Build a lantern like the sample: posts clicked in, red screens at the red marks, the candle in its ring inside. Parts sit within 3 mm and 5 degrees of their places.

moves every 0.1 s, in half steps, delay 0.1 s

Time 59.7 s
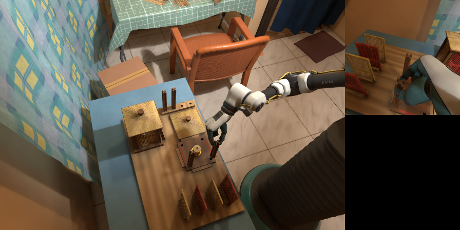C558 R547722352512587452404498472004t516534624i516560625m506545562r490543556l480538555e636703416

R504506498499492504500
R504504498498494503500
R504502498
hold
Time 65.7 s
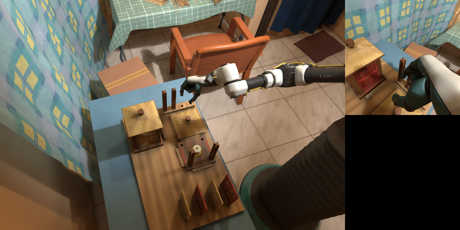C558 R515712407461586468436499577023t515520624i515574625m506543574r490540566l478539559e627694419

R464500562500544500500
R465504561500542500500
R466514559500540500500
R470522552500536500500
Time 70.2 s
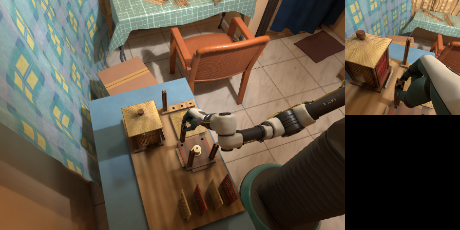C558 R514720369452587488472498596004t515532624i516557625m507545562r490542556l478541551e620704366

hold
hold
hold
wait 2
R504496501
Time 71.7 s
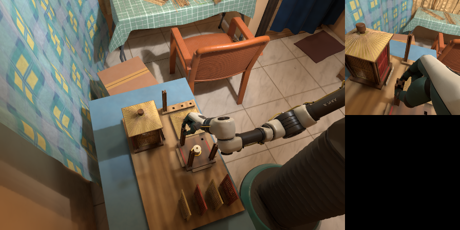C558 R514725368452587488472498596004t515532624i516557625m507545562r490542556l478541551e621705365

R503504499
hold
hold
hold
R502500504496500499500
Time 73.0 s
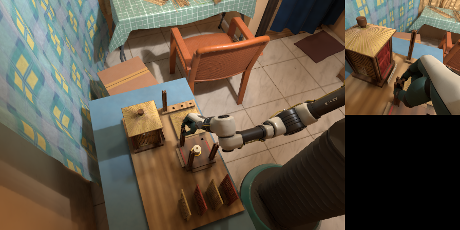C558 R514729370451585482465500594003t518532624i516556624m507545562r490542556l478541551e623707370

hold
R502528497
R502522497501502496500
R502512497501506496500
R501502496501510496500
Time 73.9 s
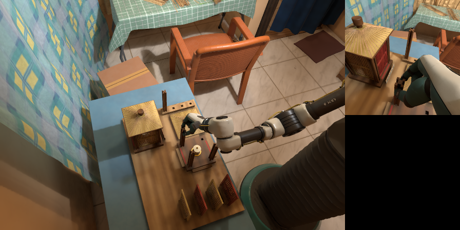C558 R514729369453587485472502596003t516532624i516557624m507545562r490542556l478541551e621706367

hold
hold
Rt504524490r500501500
R503496499t502512497i502488496
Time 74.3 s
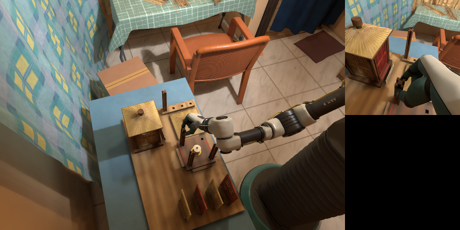C558 R514728369453587485472502596004t516532624i516557625m507545562r490543556l478541551e621706367

Rt500499500i500501500r500499500
R503498499t500498500i500502500r500499500
Rt500496500i500504500
Rt500489500i499512500m500499503r500499502l500499501
R504494498i499514500m500499504r500499504l500499503
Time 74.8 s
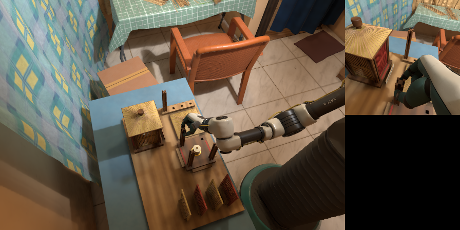C558 R514729369452587485472501596012t515527624i516563625m507545563r490542556l478541551e621705367

R504484498t500493500m500497506l501497504
R503468499t500498500i500504500m500499507r500499506l501499505
R502446501m500500506
R501426506m500501505r500500504l501500503
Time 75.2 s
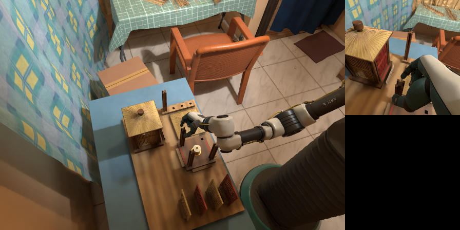C558 R514723369452587485472501596023t515520624i515574625m507543571r490540563l478539556e620705367

R491416528r500500502l500500502
R480418556r500500502l500500502
R467446586
R461476604502500501500
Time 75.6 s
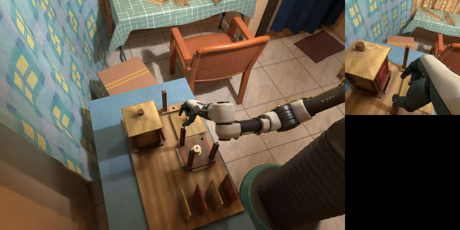C558 R509709379452587485472501596023t515520624i515574625m507543574r490540565l478539559e613699374

R459504610
R457516610
R459526607
R461530604
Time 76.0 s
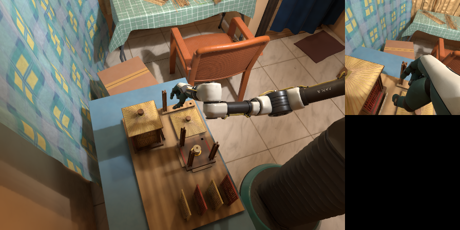C558 R501712399452587485472501596023t515520624i515574625m507543574r490540566l478539559e609694384

R463530597502500501500
R466528588
R476522566
R487514542
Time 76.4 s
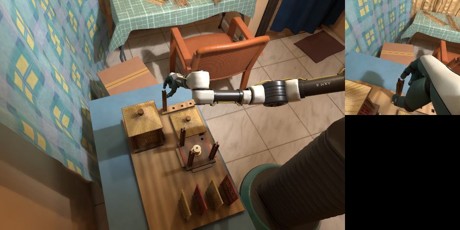C558 R492719419452587486472501596023t515520624i515574625m507543574r490540566l478539559e603684390

R496504517
R502498504
hold
hold
hold
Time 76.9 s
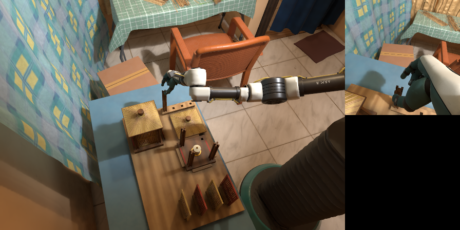C558 R491720422452587486472500596023t515520624i515574625m507543574r490540566l478539559e602682390

R504512498t500504500i500496500
R503528495
R503538495t500504500i500496500
R504534498t500504500i500496500
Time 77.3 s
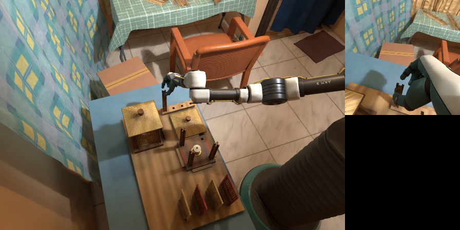C558 R491724421452587486472500596018t515523624i515570625m507543574r490540566l478539559e602682389

R504522498i500496500
Rt500503500i500496500
R504494498t500503500i500496500
Rt500504500i500496500
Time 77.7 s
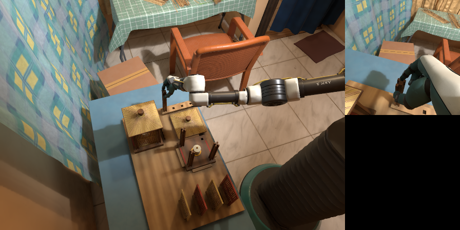C558 R491728421452587486472500596012t515527624i515566625m507543574r490540566l478539559e601682388

Ri500495500
Rt499504500i500495500
Rt499504500i500495500
Rt499500500i500499500
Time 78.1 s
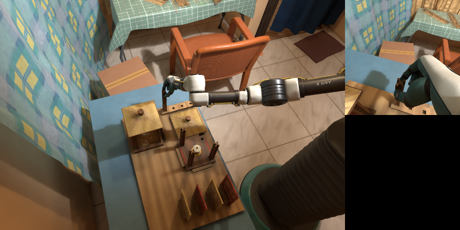C558 R491728421452587486472500596007t515530624i515561626m507543574r490540566l478539559e601682388

Rt501508498i501492497m500500499r500500499l501500499
Rt502514496i502486495m500500497r500500497l501500497
Rt502516495i502485495
R506492499t502517495i503485495m500500497r500500497
R506482499t502512496i502488496m500500497r500500497l501501498
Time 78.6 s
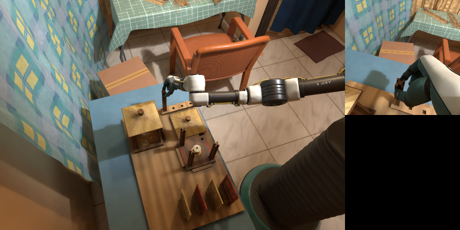C558 R491728421452587486472500596004t515532624i516559625m507543571r490540563l479539556e601682388

R506468499m500500497l501501498
R513442492m500500497r500500497l500501498
R524426482m500500497r500501497l500500498
R542428465
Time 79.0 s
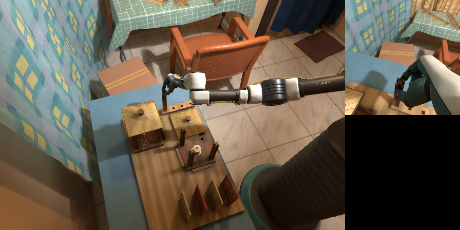C558 R492721420452587486472500596004t515532624i516559625m507543568r490540560l479540554e604685391

R556442451501500498500t502515496i503486495m500500497r500501498l500501498
R569456438t502518494i503483493m500500497r500501498
R579466427t502521493i503480492m500501498
R586478420500500500500t502523491i503478490m500501498r500501499l500501499
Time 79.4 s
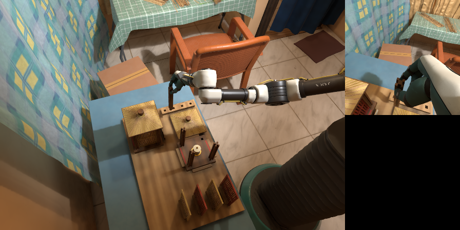C558 R501711413452587487473500596004t516532624i517559625m507544564r490541557l478541552e610692394

R587486418t503526490i505476489
R589492419t503526489i503474488r499501499
R589498419501500498500t506526489i500474487r499501499
R588506421i504475488
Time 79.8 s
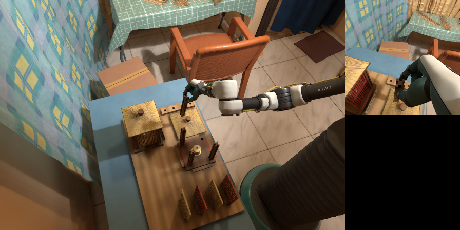C558 R521708395452587487473499596003t513533624i517558625m507545563r490542556l478542551e623705392

R585518422
R575534429502498501500
R562554442
R541558462500500500500
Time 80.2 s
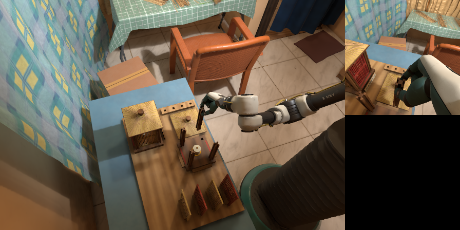C558 R535712383452587488473498596003t516533624i516558625m507545562r490543556l478542551e631712384

R519546482t503518494i503482493m500501500
R506528494t503510497i502489497
hold
Rt502511497i502488496
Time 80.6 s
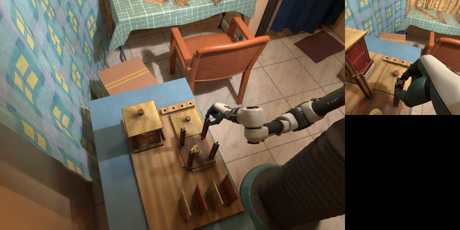C558 R540722378452587488473498596004t516533624i516559625m507545562r490543556l478542551e640716379

hold
hold
hold
Rt501512496l501498502
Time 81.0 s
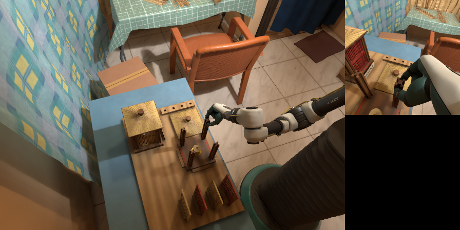C558 R540722378452587488473498596005t517532624i516559625m507545562r490543556l478542551e640717380

hold
Rl501498502
Rl501498502
hold
Rl502499502
hold
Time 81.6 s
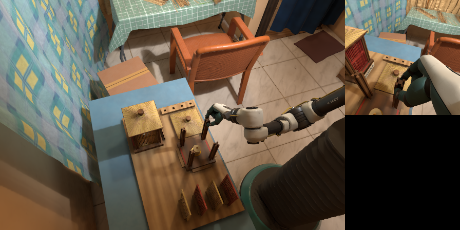C558 R540722378452587488473498596005t517532624i516559625m507545562r490543556l480538555e640717380

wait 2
R501500498503496499500
R501504498506494502500
R501506498507494500500
R501506498507494500500
